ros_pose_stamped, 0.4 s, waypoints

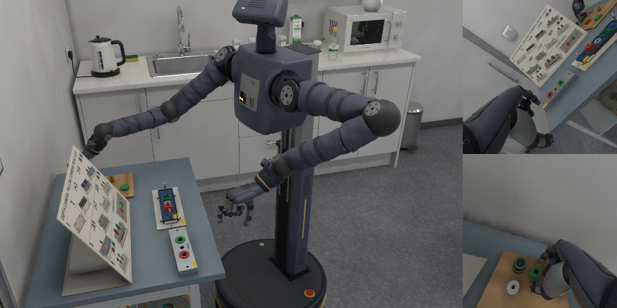R 718 -269 42, 12 23 -97, 87 -49 0, 21, tips 15 22 124, 16 73 125, 6 43 74, -10 41 66, -22 40 59. L 379 329 122, 31 10 -94, -90 36 -26, 43, tips 15 -7 124, 15 -86 125, 6 -43 75, -10 -40 66, -21 -39 60. Base. Camera 873 1213 897, -43 -77 -48, -87 50 -2
right_pose: {position: {x: 0.7178, y: -0.2691, z: 0.0421}, orientation: {x: -0.855, y: -0.501, z: -0.112, w: 0.068}}
right_gripper: {position: 0.0211}
right_thumb: {thumb_x: 0.0152, thumb_y: 0.0220, thumb_z: 0.1240}
right_index: {index_x: 0.0155, index_y: 0.0727, index_z: 0.1254}
right_middle: {middle_x: 0.0062, middle_y: 0.0434, middle_z: 0.0742}
right_ring: {ring_x: -0.0099, ring_y: 0.0406, ring_z: 0.0659}
right_little: {little_x: -0.0216, little_y: 0.0395, little_z: 0.0590}
left_pose: {position: {x: 0.3788, y: 0.3293, z: 0.1220}, orientation: {x: -0.566, y: 0.808, z: -0.048, w: 0.160}}
left_gripper: {position: 0.0425}
left_thumb: {thumb_x: 0.0147, thumb_y: -0.0073, thumb_z: 0.1245}
left_index: {index_x: 0.0152, index_y: -0.0864, index_z: 0.1255}
left_middle: {middle_x: 0.0060, middle_y: -0.0433, middle_z: 0.0746}
left_ring: {ring_x: -0.0095, ring_y: -0.0402, ring_z: 0.0657}
left_little: {little_x: -0.0213, little_y: -0.0392, little_z: 0.0596}
base: {forward: 0.0000, left: 0.0000, turn_left: 0.000}

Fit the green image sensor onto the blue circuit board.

right_pose: {position: {x: 0.7179, y: -0.2694, z: 0.0323}, orientation: {x: -0.858, y: -0.498, z: -0.113, w: 0.065}}
right_gripper: {position: 0.0204}
right_thumb: {thumb_x: 0.0153, thumb_y: 0.0218, thumb_z: 0.1240}
right_index: {index_x: 0.0155, index_y: 0.0728, index_z: 0.1254}
right_middle: {middle_x: 0.0058, middle_y: 0.0439, middle_z: 0.0733}
right_little: {little_x: -0.0217, little_y: 0.0396, little_z: 0.0590}
left_pose: {position: {x: 0.3787, y: 0.3293, z: 0.1222}, orientation: {x: -0.566, y: 0.808, z: -0.048, w: 0.160}}
left_gripper: {position: 0.0427}
left_thumb: {thumb_x: 0.0147, thumb_y: -0.0074, thumb_z: 0.1245}
left_index: {index_x: 0.0152, index_y: -0.0862, index_z: 0.1255}
left_ring: {ring_x: -0.0095, ring_y: -0.0402, ring_z: 0.0658}
left_little: {little_x: -0.0212, little_y: -0.0392, little_z: 0.0597}
base: {forward: 0.0001, left: 0.0000, turn_left: -0.001}
